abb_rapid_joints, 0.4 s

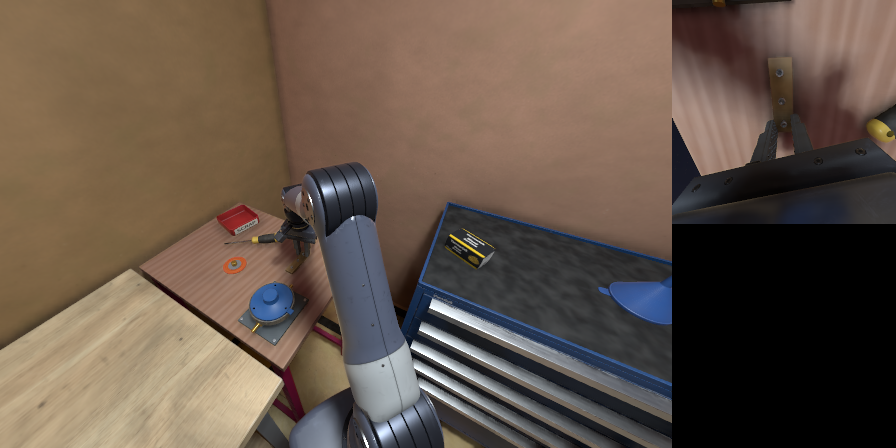R joints -1 43 73 0 64 -140, 579 7 24, 1 -1 -100, 63 78 0, 22. Torso joints 476. Base. Camera 20 120 612, 71 -30 -64, -39 -92 0
MoveAbsJ [-0.8,42.8,72.6,-0.3,64.1,-140.4], vmax, fine, tool0;
g_MoveTo 21.8;
Set_torso [476.0];
Set_base [0.0,0.0,0.0];

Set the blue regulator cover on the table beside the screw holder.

MoveAbsJ [-1.0,40.8,72.5,-0.5,65.8,-140.6], vmax, fine, tool0;
